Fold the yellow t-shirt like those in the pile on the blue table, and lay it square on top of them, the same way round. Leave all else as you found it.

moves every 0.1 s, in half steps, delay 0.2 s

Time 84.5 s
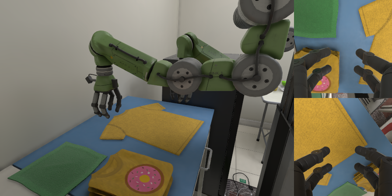C521 R537573440490598485535490407046t518469646i518530646m482530646r482470646e619542444 L460573404500600500542500591046t518531646i518469646m482469646r482531646e533530372

R495516478500490504500t500498501 L499514512498468502500e465498522
R495516478500490506500i500501500m500501500r500499500 L499514512498466504500
R497516476500488504500 L501514512500466504500
R497512476498488504500 L501512512500466504500t500499500
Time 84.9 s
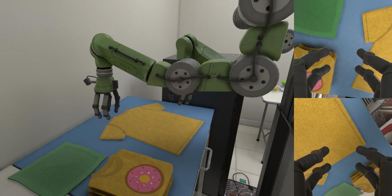C521 R536575437489598485540490409049t518467647i518532647m482532647r482468647e618543444 L459575406499600499525501597049t518533647i518468647m482467647r482532647e533531373

R497516476498490504500 L499514512498466502500m500501500
R496516476498490506500 L497512512498466504500
R495516478500490504500 L499514512500466504500
R497514476500490504500t500501500i500498500m500498500r500502500 L501514510500466504500i500501500r500499500
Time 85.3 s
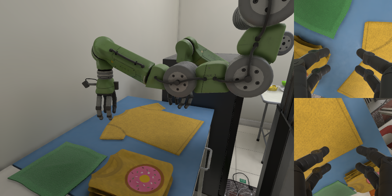C521 R534578432488598483547490413049t518468647i518532647m482532647r482468647e617546445 L458578409498600497500503600048t518532647i518468647m482468647r482532647e531533375

R497514476500490504500i500499500m500499500r500501500 L499512510498466502500
R497516476500488504500 L499512512498468502500
R495516478500488506500 L499512512500468504500
R496514476498490506500t500501500 L499514512500466504500t500499500i500501500m500501500r500499500
